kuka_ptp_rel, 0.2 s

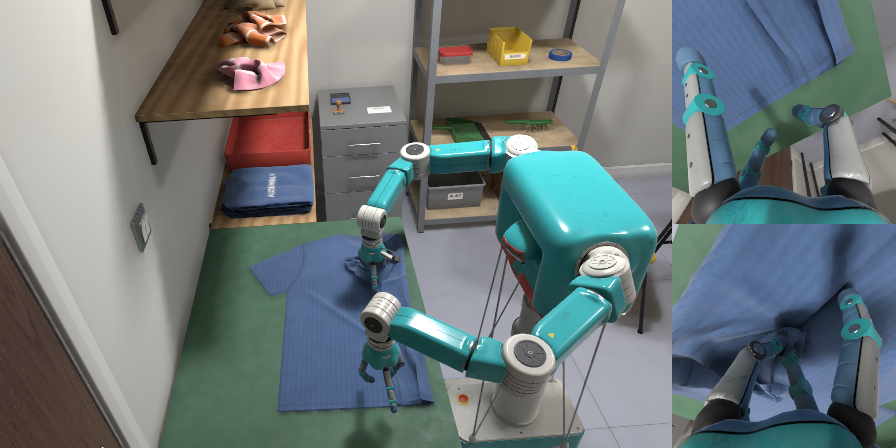R joints 82 31 -77 75 87 -83 61, 518 -98 38, -1 1 -100, 100 -2 -1, 0, tips 0 -6 125, 75 0 122, 0 4 127, -75 0 122. L joints 72 57 -59 77 -94 95 -136, 547 330 114, -1 0 -100, -98 -18 1, 29, tips 0 21 123, 92 0 112, 0 -21 123, -95 0 109. Torso joints 430. Base. Camera 650 1042 1112, -2 -80 -61, -100 6 -4

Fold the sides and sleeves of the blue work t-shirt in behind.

R: PTP_REL {A1 0.66, A2 -2.52, A3 0.48, A4 -4.93, A5 1.41, A6 -1.22, A7 -2.49}
L: PTP_REL {A1 0.02, A2 0.00, A3 0.00, A4 0.05, A5 0.00, A6 0.02, A7 0.05}
L: GRIP(29.2)
